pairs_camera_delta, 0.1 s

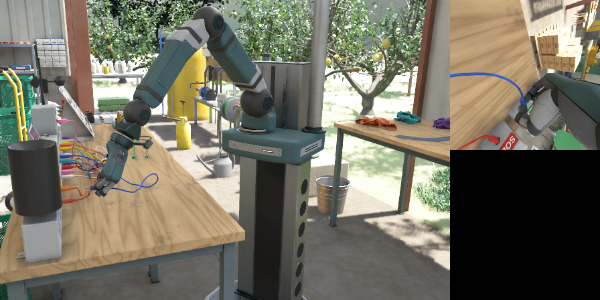R -353 107 1092, -69 64 35, 17 61 -78, 1, tips 19 35 107, 18 58 108, 7 45 63. Base. Camera 482, 1 -97 -25

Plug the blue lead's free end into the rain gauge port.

position x=+6 y=+29 z=-51 rotation rx=+1.1 ry=-4.8 rz=-1.2 grip=-1 thumb thumb_x=+3 thumb_y=+28 thumb_z=-23 index index_x=+7 index_y=-27 index_z=-24 middle middle_x=+0 middle_y=+0 middle_z=+0 | base forward=+0 left=+0 turn_left=+0.0
